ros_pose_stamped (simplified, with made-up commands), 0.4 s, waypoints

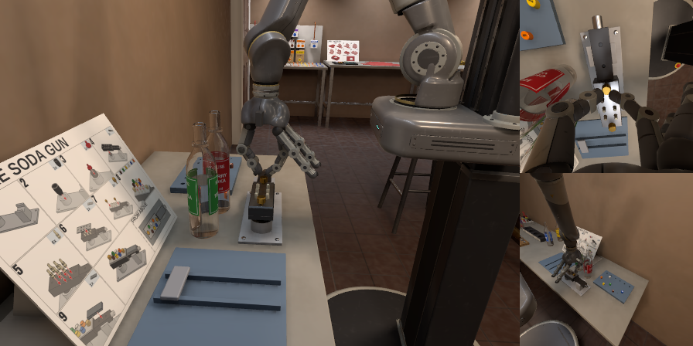R 421 90 132, 0 0 -100, -100 7 0, 7, tips 0 -16 176, 30 125 157, 0 14 178, -30 123 159. Base. Camera 298 879 451, 15 -91 -39, -98 -17 2
pose: {position: {x: 0.4208, y: 0.0899, z: 0.1320}, orientation: {x: 0.684, y: -0.730, z: 0.001, w: 0.002}}
gripper: {position: 0.0072}
thumb: {thumb_x: 0.0000, thumb_y: -0.0163, thumb_z: 0.1759}
index: {index_x: 0.0303, index_y: 0.1246, index_z: 0.1567}
middle: {middle_x: 0.0000, middle_y: 0.0142, middle_z: 0.1784}
ring: {ring_x: -0.0303, ring_y: 0.1229, ring_z: 0.1587}
base: {forward: 0.0000, left: 0.0000, turn_left: 0.000}

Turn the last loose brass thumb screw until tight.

pose: {position: {x: 0.4214, y: 0.0898, z: 0.1207}, orientation: {x: 0.834, y: -0.551, z: -0.003, w: 0.000}}
gripper: {position: 0.0069}
thumb: {thumb_x: 0.0000, thumb_y: -0.0165, thumb_z: 0.1754}
index: {index_x: 0.0303, index_y: 0.1239, index_z: 0.1574}
middle: {middle_x: 0.0000, middle_y: 0.0143, middle_z: 0.1783}
ring: {ring_x: -0.0303, ring_y: 0.1254, ring_z: 0.1564}
base: {forward: 0.0001, left: 0.0000, turn_left: 0.000}
